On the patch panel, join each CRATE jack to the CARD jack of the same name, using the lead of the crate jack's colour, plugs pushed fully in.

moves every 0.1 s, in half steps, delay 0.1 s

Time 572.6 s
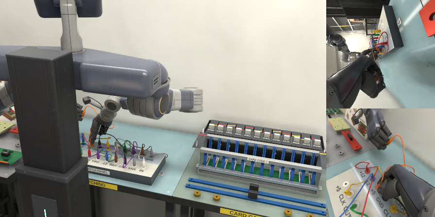C523 R426685585464590473475518595000t508537623i517554625m507545563r490543556l478542551e528626553 L411677621574561527466500594000t518462606i519448608m507455563r490457556l478458551e339638564

R501512496
R503516494
R503518494
hold
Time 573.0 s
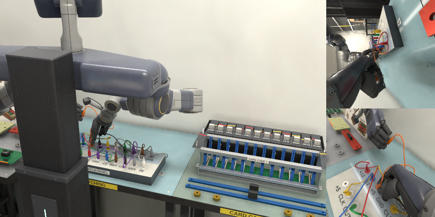C523 R426686585464590473475518595000t508537623i517554625m507545563r490543556l478542551e528626553 L411677621574561527466500594000t518462606i519448608m507455563r490457556l478458551e339638564

R503512494
Rt509526490i504475488
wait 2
R499506496t509523492i503479490m500500501l500500501
R499502496500500500500t507511496i500491495m499499505r500499502
R499500496t506497500i498506499m499499506r500498505l501499504
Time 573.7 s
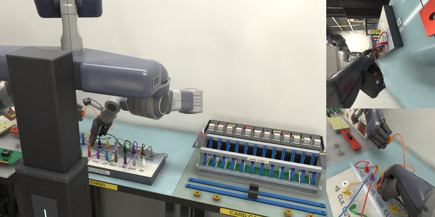C523 R426686585464590473475518595000t509536624i517554625m507545563r490543556l478542551e527627553 L411677621574561527466500594000t518462606i519448608m507455563r490457556l478458551e339638564

R500498497t506492501i498512500m499499509r500498509l501498505
R504484499t507491501i498512501m500499507
R511462500t505493501i499510501m500500505e511474503
R525438503t502498500i500503500r500500502l500500502e525456500
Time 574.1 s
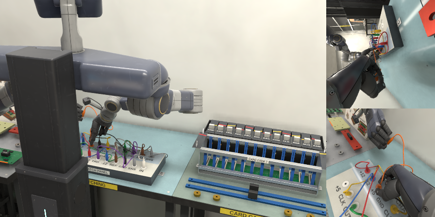C523 R426685585464589473475518595009t514529624i515563625m506544572r490540564l478540556e528626553 L411677621574561527466500594000t518462606i519448608m507455563r490457556l478458551e339638564

R538424507501500501500t500501500m500500501e537454492
R541422524499504507500t499501500i500499500l500500502e538464485
R534430548497506514500e531480483
R514458574496510524500e511510489
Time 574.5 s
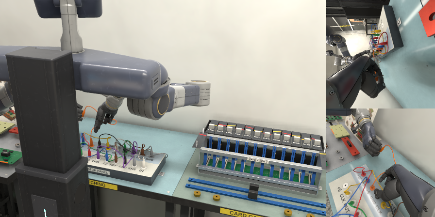C523 R433670588462589474476518595012t516528625i515566625m506544574r490540566l478540558e535618551 L411677621574561527466500594000t518462606i519448608m507455563r490457556l478458551e339639564

R493486592496514533500e489536497
R483502599496516535500l501499501e475548503
R478508598497516534500e463550508
R473516586497514531500e455548511
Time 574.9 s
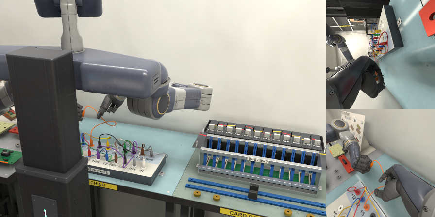C523 R432664607441577475481517597013t515527625i515566625m506543574r490540566l478540559e534623550 L411677621574561527466500594000t518462606i519448608m507455563r490457556l478458551e339638564

R466522571497512525500
R459534541499508516500
R455542514
R453526498501502501500
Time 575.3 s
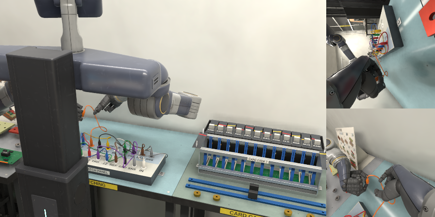C523 R425669623427565479486516598013t515527625i515566625m506543574r490540566l479539560e523632553 L411677621574562527466500594000t518462606i519448608m507455563r490457556l478458551e339638564

R458504494501502501500
R465490496
R472486497
R483490494
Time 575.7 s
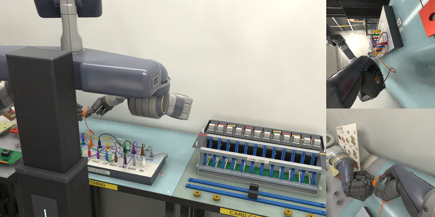C523 R415672623426564480487516598013t515527625i515566625m506543574r490540566l479539560e517633556 L411677621574561527466500594000t518463606i519449607m507455563r490457556l478458551e339638564

hold
R500498497
hold
hold
R500496497i500499500
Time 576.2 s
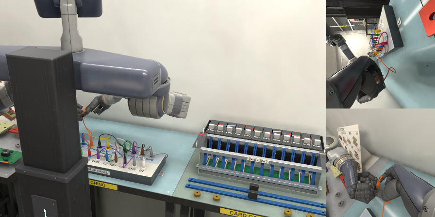C523 R413670623426564480487516598013t515527625i515566625m506543574r490540566l479539560e515632557 L411677621574561527466500594000t518463606i519449607m507455563r490457556l478458551e339638564

R499492499
hold
hold
hold
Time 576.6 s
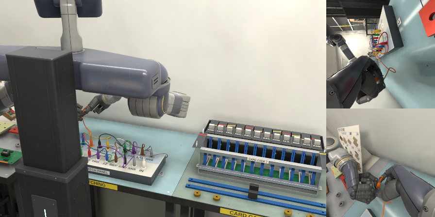C523 R413670623426564480487516598012t515527625i515565625m506543574r490540566l479539560e515632557 L411677621574561527466500594000t518463606i519449607m507455563r490457556l478458551e339638564

hold
Ri500501500
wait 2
Rt500506500i500495500
Ri500496500
Rt500506500i500495500
Rt499505500i500495500
Rt500504499i500496499
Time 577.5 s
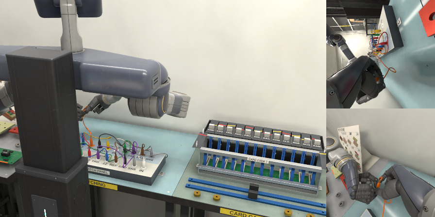C523 R413670623426564480487516598005t516533625i516562625m506543574r490540566l479539560e515632557 L411677621574561527466500594000t518463606i519449607m507455563r490457556l478458551e339638564

Rt501512496i502489496m500500498r500500498l500500498 Lt500494497i501505497
Rt502521492i504480492m500500497r500500497
Rt503525490i505476490l501500497
Rm500500497r500500497
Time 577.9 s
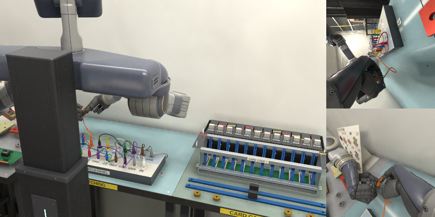C523 R413670623426564480487516598000t515537624i517558625m506544573r490540564l479539558e515632557 L411677621574561527466500594000t518463606i519449607m507455563r490457556l478458551e339638564

Rt503524490m500500497r500500497l501501497
Rt503523490i504478490m500500497
Rt503521492i504481492m500500497r500500497l500500498
Rt502519493i503483493m500500497r500500497l500500498
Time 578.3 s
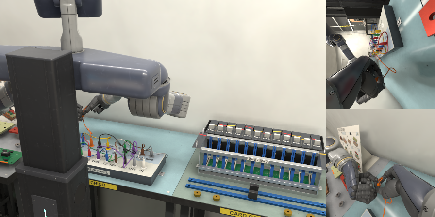C523 R413670623426564480487516598000t515537624i516557625m506544569r490540561l479540555e515632557 L411677621574561527466500594000t518463606i519449607m507455563r490457556l478458551e339638564

Rt502517494i501484494m500500497l500500498
Rt501515494i498485494m500500497r500501498l500501498
Rt502514495i501486495m500500497
Rt501513496i500488496m500501498r499501499l500501499
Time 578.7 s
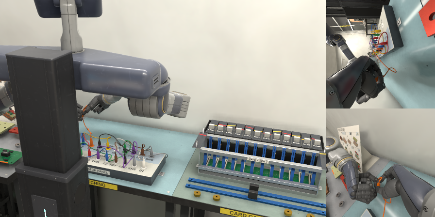C523 R413670623426564480487516598000t515537624i517558625m506544566r491540558l479540553e515632557 L411677621574561527466500594000t517463606i519449608m507455563r490457556l478458551e339638564

R501500496t501512496i501489496m500501498r499501499l500501499
Rt501511497
Rr500501499
Rt502519493i503482493m500500501r500501500
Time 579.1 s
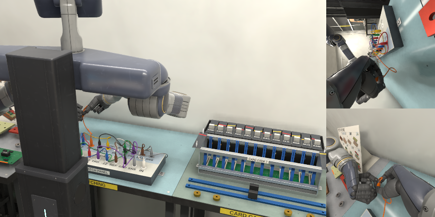C523 R413670623426564480487516598000t515537624i516558625m506545563r490541557l479541551e515632557 L411677621574561526466500594000t517463606i519449607m507455563r490457556l478458551e339638564

Rt503526489i504476489
Rr500501499
Ri504476489m500500499
hold
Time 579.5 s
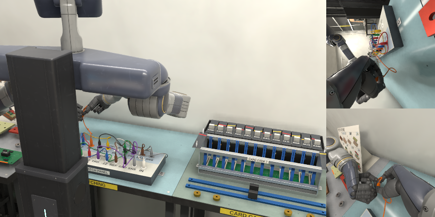C523 R413670623426564480487516598000t515537624i518557625m506545564r490542557l478541551e515632557 L411677621574561527466500594000t517463606i519449608m507455563r490457556l478458551e339638564

hold
hold
Rt504528488i503473487 Lt501494497i501505497
Rt504528487i503472486 Lt500497498i500500498m500500502r500501502l500501501
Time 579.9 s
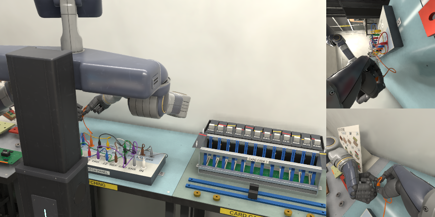C523 R413670623426564480487516598000t515537624i518557625m507545563r490542556l478541551e515632557 L411677621574561527466500594000t517463606i519449608m507455563r490457556l478458551e339638564

Rt504529487 Lt500502500i499494500m500501504r500502507l501502505
Lt500505500i499490500m499500507r500503508
Lt500506500m500501506l500501503
Lt500505500r500501504l500500502
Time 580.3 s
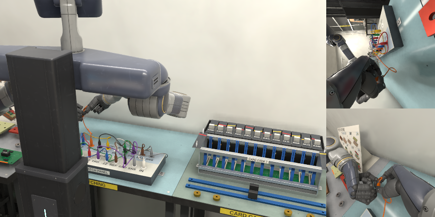C523 R413670623426564480487516598000t514538624i517557625m507545563r490542556l478541551e515632557 L411677621574561527466500594000t518464606i519444607m507456567r490459562l479460555e339638564

Lt500502500m500500502
Lm500500504l500500502
Lt500499500
Lm500500502l500500502
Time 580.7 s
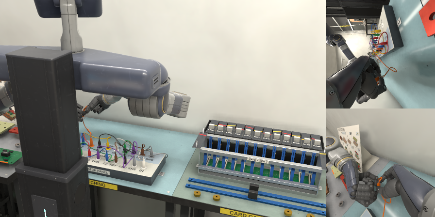C523 R413670623426564480487516598000t514538624i517557625m507545563r490542556l478541551e515632557 L411677621574561527466500594006t518468606i518438608m506456571r490460566l478460557e339638564

L499496496m500500501
L487486493
L475474489l501501501
L465460484
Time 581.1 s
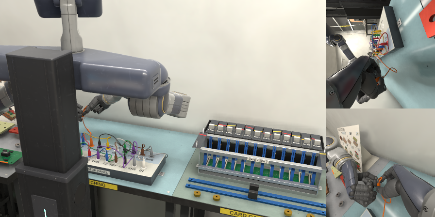C523 R413670623426564480487516598000t514538624i517557625m507545563r490542556l478541551e515632557 L409676621574561527466500594005t518468606i518438608m507457574r490460566l478460559e338638563

L462452481
L469458486e480480489
L479472490
L492486494
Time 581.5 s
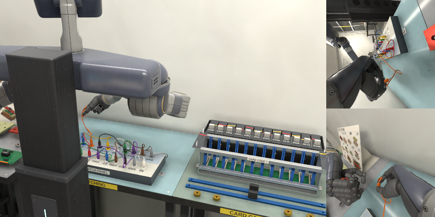C523 R413670623426564480487516598000t514538624i517557625m507545563r490542556l478541551e515632557 L402667618574561527466500594005t518467606i518438608m507457574r490460566l479461560e334635559

hold
hold
hold
hold
L506504517
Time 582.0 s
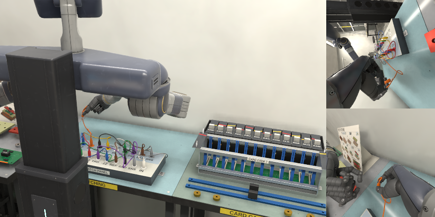C523 R413670623426564480487516598000t514538624i517557625m507545563r490542556l478541551e515632557 L400666618574561527466500594005t518467606i518438608m507457574r490460566l479461560e333634559

R501496496e499492504 L513510538
R499482487501500496500 L520518562
R496466473504498493500 L522524576e551484574
R490450450507496487500 L521520567e548482565
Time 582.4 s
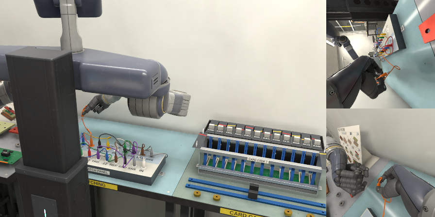C523 R413668622427565480487515598000t514538624i517557625m507545563r490542556l478541551e516630557 L403668626574561526466500594005t518467606i518438608m507457574r490460566l479461560e338633566

R486442429510496482500 L514512545
R482456411511496480500 L507504521
R479480397510496482500e501472507
R479492394510496482500e493482507
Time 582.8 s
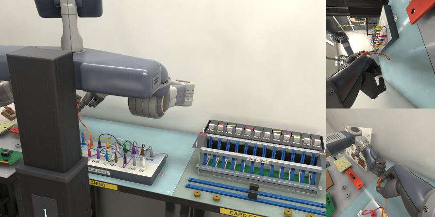C523 R410659609435574483486510599000t514538624i517557625m507545563r490542556l478541551e519621559 L406672637574561526467500594005t518467606i518438608m507457574r490460566l479461560e346631577

R478496395510496482500e480484511
R478498395509494483500e469486514
R479502397509494483500e459488515
R481512407509496483500e453496515
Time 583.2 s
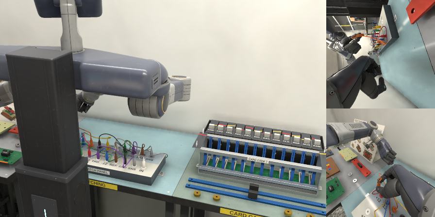C523 R406658589445583487485505599000t514538624i517557625m507545563r490542556l478541551e516617561 L406672637574561526466500594005t518467606i518438608m507457574r490460566l479461560e346631576

R483530421507498484500e453506513 L500498497
R492552452503498492500e470522501
R499568482e493536493
R501570496e503542489
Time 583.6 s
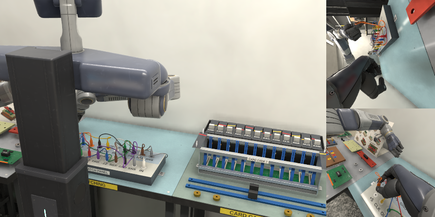C523 R402665570456589491483501598000t514538624i517557625m507545563r490542556l478541551e507618564 L405672637574561527466500594005t518467606i518438608m507457574r490460566l479461560e346630576

R501562499e501534490
R503546497e500524492
R501532496e500516494
R501514499
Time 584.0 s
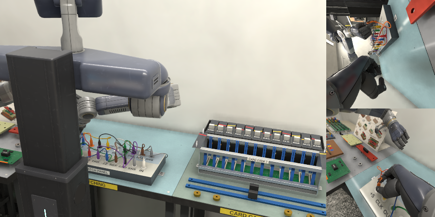C523 R402678570456589490482502598000t514538624i517557625m507545563r490542556l478541551e507626561 L406672637574562527466500594005t518467606i518438608m507457574r490460566l479461560e346630577

R501504499
hold
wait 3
R500500497
R500504497
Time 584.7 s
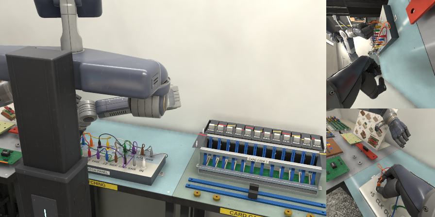C523 R402680570456589490482502598000t514538624i517557625m507545563r490542556l478541551e507627561 L406672637574561527466500594005t518467606i518438608m507457574r490460566l479461560e346630576

R500508497
R501508499
R501508499
R501508499
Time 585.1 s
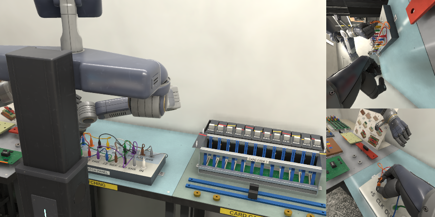C523 R402682570456589490482502598000t514538624i517557625m507545563r490542556l478541551e507628561 L406672637574561527466500594005t518467606i518438608m507457574r490460566l479461560e346630576

R500506497
R501506496
hold
hold
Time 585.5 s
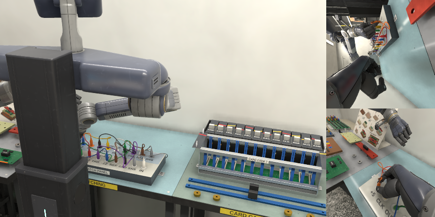C523 R402683570455589491482502598000t514538624i517557625m507545563r490542556l478541551e507629560 L406672637574561527466500594005t518467606i518438608m507457574r490460566l479461560e346630576

R501510499t505532484i506468483
R501516499t505535482i506466481
R503520497t505536481i506466480
R503518497
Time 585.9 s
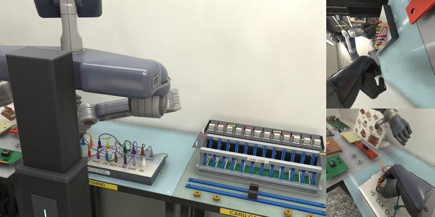C523 R402684570455589491482501598000t515538624i516557625m507545563r490542556l478541551e507629560 L406672637574561527466500594005t518467606i518438608m507457574r490460566l479461560e346630577

R503520497i507466480
R503522497
R503524497
R503526497
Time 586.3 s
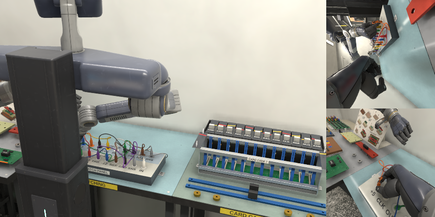C523 R402685570455589491482501598000t515538624i517557625m507545563r490543556l478541551e507631560 L406672637574561527466500594005t518467606i518438608m507457574r490460566l479461560e346630577

hold
R500518497
R500520497
Re493500501
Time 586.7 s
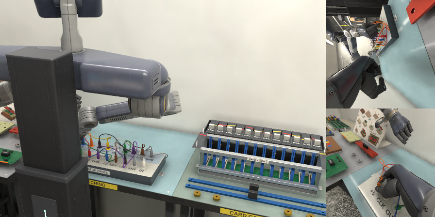C523 R402686570455589491482501598000t516537624i516556625m507545563r490543556l478541551e507631559 L406672637574561527466500594005t518467606i518438608m507457574r490460566l479461560e346630577

hold
hold
R500508497501500499500t504536481i507467481 L500494494499496504500t500505500i499496500
R501500499t502526488i504477488m500500502r500499502l500500501 L501488487494490508500t500509501i499492500
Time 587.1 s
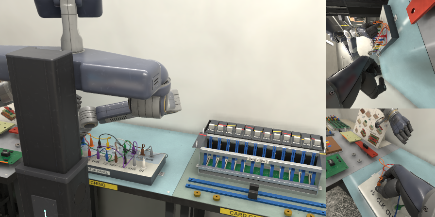C523 R402686570455589491482501598000t516537624i516556625m507545563r490543556l478541551e507630560 L406672637574562527466500594005t518467606i518438608m507457574r490460566l479461560e346630577

R501500499500500500500t500505497i501496498m500499507r500498506l500499503 L502482476490486516500
Rt499489500i499511501l501498507 L504478467489482520500t499504500
Rt499487500i498514501m500499509r500499505l500499504 L506474463489480523500
Rt499487500i498515501r500500503l500499502 L504472465487478524500e470476479
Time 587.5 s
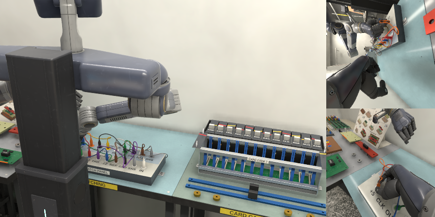C523 R402686570455589491482501598005t516533624i516561625m507544569r490541561l479540556e507630560 L406668632562572530455502589017t517476607i517431608m507457574r490460566l479461560e340630572

R500500497t500493500i499507500r500500504l500500502 L504474465486478523500e472468483
Rt500499500i500501500r500500505 L506476463484478521500
Ri500498500r499500506 L506478463484478521500
R501496499r499500506l500500502 L506480463484476521500
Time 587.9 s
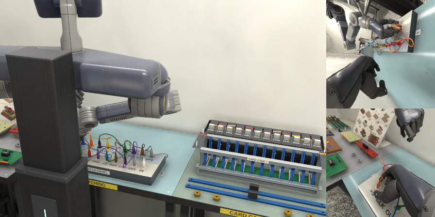C523 R402686570455589491482501598019t515523624i515571625m507543574r490540565l479539558e507630560 L406663624543585530440502580017t517475606i517430608m507457574r490460566l479461560e334624567

R504482499r500500501 L504482462483476520500
R510464499r500500498 L504482462482476518500
R524446502r500500498e524464507 L504484462480476517500
R537430503r500500498e537452506 L506486460482476515500
